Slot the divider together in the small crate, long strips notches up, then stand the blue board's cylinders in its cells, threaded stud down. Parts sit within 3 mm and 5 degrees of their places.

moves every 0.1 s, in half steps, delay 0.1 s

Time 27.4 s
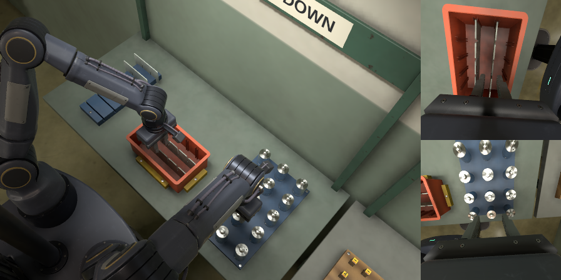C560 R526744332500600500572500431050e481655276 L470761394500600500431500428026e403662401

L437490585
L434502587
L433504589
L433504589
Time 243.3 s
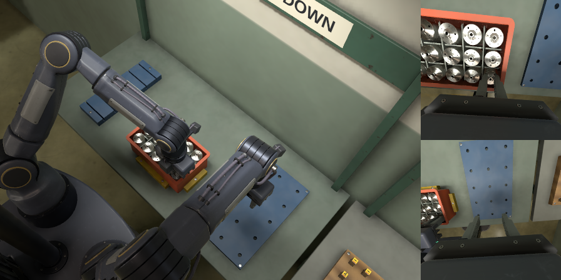C560 R532737340500600500572500430050e485656281 L486767369500600500572500431013e424676405

L497468500500500500540
L499438501500500500540
L494416506500500500540
L475408526500500500540
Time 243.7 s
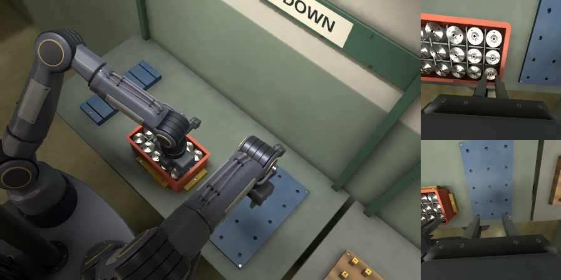C560 R532737340500600500572500430050e485656281 L486756370500600500572500431032e420672404

L456418550500500500528e428472514
L439444572e415476523
L430472583e410480522
L424484591e405482516
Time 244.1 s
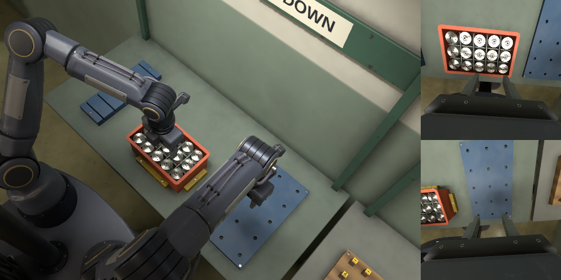C560 R532737340500600500572500430050e485656281 L477744381500600500572500431060e408668406

L426486590
L424486591
L424486591
L424488589
